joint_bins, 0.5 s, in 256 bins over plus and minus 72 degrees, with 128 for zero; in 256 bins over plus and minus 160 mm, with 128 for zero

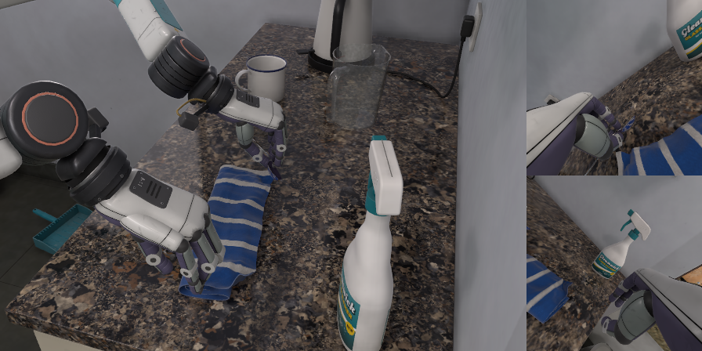R joints 99 37 -91 95 61 -67 57, 640 -99 144, 5 1 -100, 99 12 5, 27, tips 15 27 122, 21 69 123, 4 68 123, -13 69 119, -28 72 108. L joints 108 41 -118 93 47 -58 85, 676 229 78, 18 10 -98, -95 -22 -20, 0, tips 15 -41 121, 21 -61 122, 4 -50 122, -13 -52 120, -27 -53 107. Torso joints 379. Camera 815 -492 574, -17 79 -59, 98 21 1

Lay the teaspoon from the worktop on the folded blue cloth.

130 128 126 128 129 129 128 74 128 128 128 128 128 128 128 128 128 128 128 128 128 128 128 128 129 128 145 115 142 124 0 128 128 128 128 128 128 128 128 128 128 128 128 128 128 128 127
